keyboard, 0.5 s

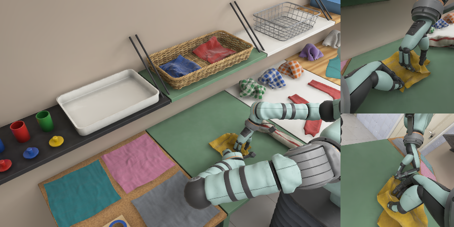R 286 1005 919, 5 100 3, -85 5 -52, 20, tips 13 22 104, 18 55 106, 3 54 105. L 240 1012 864, 43 87 26, 49 2 -87, 0, tips 11 -40 104, 17 -38 104, 4 -39 105. Base. Camera 1028, -3 65 76, 100 4 0

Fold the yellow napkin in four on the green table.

R> d4 r1 w2 k1 j1 x17 thumb 0 7 0 index 0 -9 0 middle 0 -9 0
